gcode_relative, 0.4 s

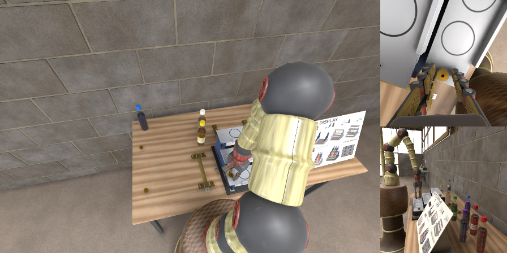R 260 -229 852, 0 0 -100, -99 -12 0, 33. Base. Camera 40 151 1714, 55 -32 -77, -50 -87 0

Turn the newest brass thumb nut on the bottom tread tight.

G91 G1 X1.3 Y-1.6 Z-0.2 A-0.1 B0.1 C51.2 S32.8
